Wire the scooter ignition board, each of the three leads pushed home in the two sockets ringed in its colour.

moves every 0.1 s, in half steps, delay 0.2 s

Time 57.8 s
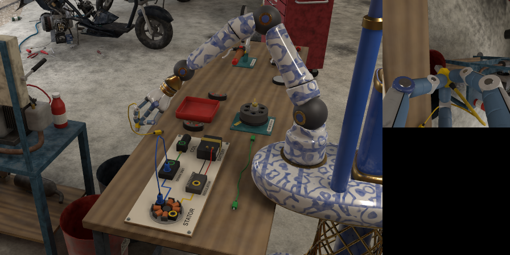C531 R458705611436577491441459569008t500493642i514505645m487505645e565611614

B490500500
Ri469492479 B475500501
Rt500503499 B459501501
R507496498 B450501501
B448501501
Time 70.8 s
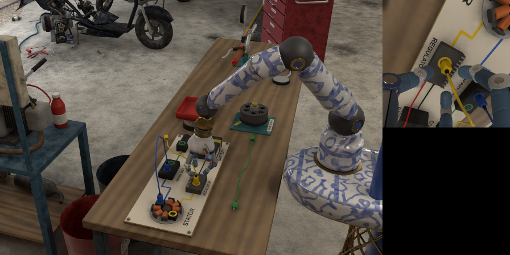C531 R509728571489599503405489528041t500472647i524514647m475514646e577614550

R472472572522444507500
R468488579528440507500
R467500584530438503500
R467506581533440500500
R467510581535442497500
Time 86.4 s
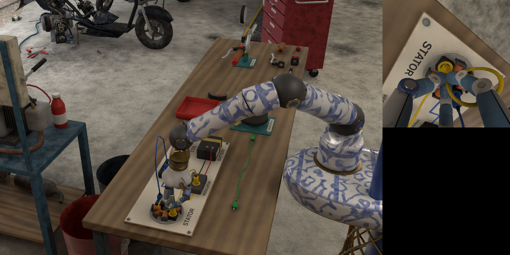C531 R489733531490599503402489519001t500492647i508504647m492504647e569633529

R502502501
R503506500
R501510498
hold
R502510501
hold
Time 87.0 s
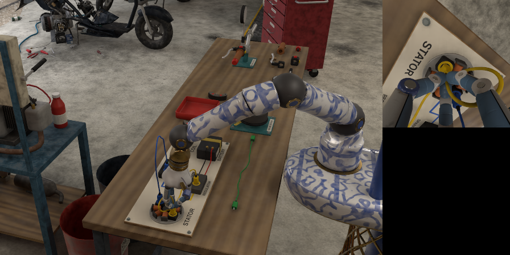C531 R489733531489599503402489519001t500492647i508504647m492503647e569633529

hold
R502506501t500512493i483491489m517491489
R500502500t500500496i496498495m504499495
R500500500t500485499i511507499m489508499
R502496501t500481500i516510500m483511500
R503490500t500483501i517511501m482511501
R503490500t500492501i510506501m490506501
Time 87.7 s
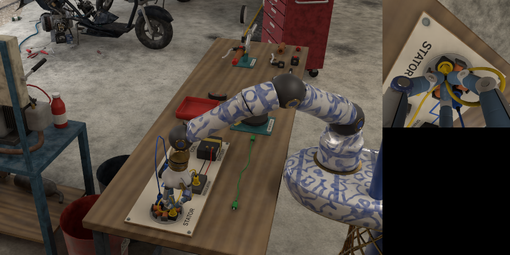C531 R489733531490599503402489519013t500484645i512506645m488507645e568634529

R506488499
R514484498500502500500i501500500m500500501
R528472499498508503500
R542464502495516506500
R557458509491528511500
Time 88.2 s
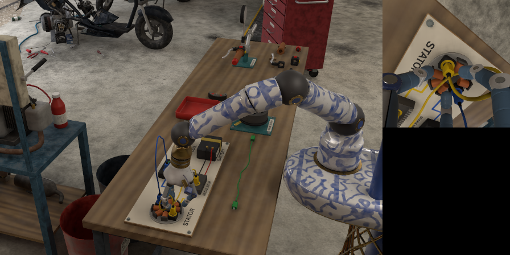C531 R491730531489599503403489520042t500471647i525514646m475515647e570631529

R566460514489540514500
R571470523482550516500e574434515
R569484532475556516500e566438532
R566494539467558512500e550444552
R562500541463556509500
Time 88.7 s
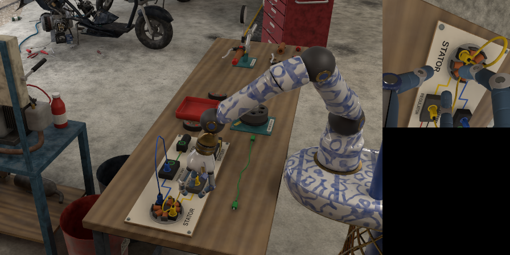C531 R506721534476597496416482552041t500471647i525514646m475514647e586615531

R559506544459552503500
R558510546457550497500
R557514544453548489500
R553516542451544484500
R549518541450542479500
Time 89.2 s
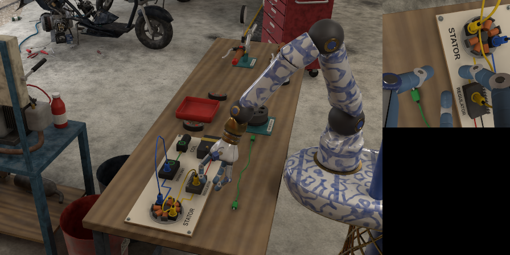C531 R522722544466591477452504588041t500471647i525514646m475514647e595603550

R546520539451540474500
R546524539452538467500
R543526536456534463500
R541530532463528460500
R536534528470522464500e434542519
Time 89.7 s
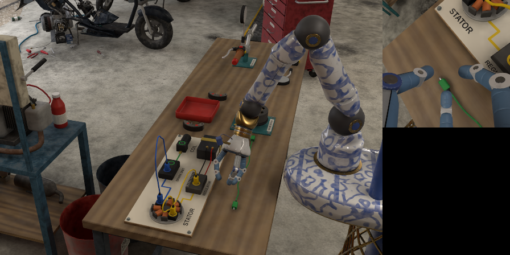C531 R535727553471582451492549587041t500471647i525514646m475514647e589604562

R531534522478516473500
R523530516485510480500
R515522510
R508514506
hold
